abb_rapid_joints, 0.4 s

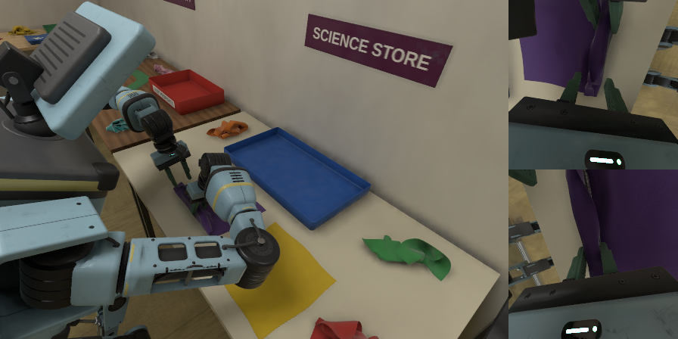R joints 99 28 -79 105 89 -83 -10, 429 -35 31, -21 28 -94, 97 -7 -24, 25. L joints 118 35 -91 122 80 -76 -8, 435 66 89, 13 -22 -97, -98 9 -15, 42. Torso joints 360. Base. Camera 125 -643 714, 53 58 -62, 75 -66 2
T_ROB_R: MoveAbsJ [99.3,27.7,-78.8,104.6,88.6,-83.2,-10.1], vmax, fine, tool0;
T_ROB_R: g_MoveTo 24.8;
T_ROB_L: MoveAbsJ [117.9,34.9,-90.9,121.8,80.2,-75.8,-8.2], vmax, fine, tool0;
T_ROB_L: g_MoveTo 42.0;
Set_torso [359.6];
Set_base [0.0,0.0,0.0];

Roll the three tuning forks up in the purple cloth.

T_ROB_R: MoveAbsJ [99.1,25.1,-77.5,94.3,100.3,-87.6,-15.6], vmax, fine, tool0;
T_ROB_R: g_MoveTo 19.1;
T_ROB_L: MoveAbsJ [116.0,34.7,-93.7,133.1,59.7,-74.6,4.4], vmax, fine, tool0;
Set_torso [360.7];
